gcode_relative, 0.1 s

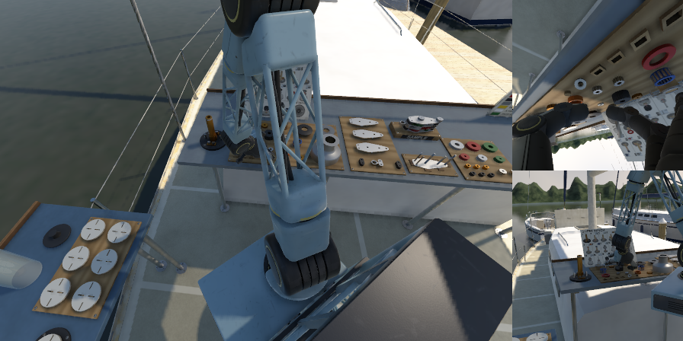R 536 -248 70, 24 -64 -73, 97 12 22, 26, tips 0 -26 158, 30 124 157, 0 23 161, -30 125 157. Base. Camera 2 162 770, 50 -34 -79, -56 -83 0

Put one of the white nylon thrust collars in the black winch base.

G91 G1 X-5.9 Y-2.2 Z-8.6 A-0.3 B-0.4 C2.0 S25.6
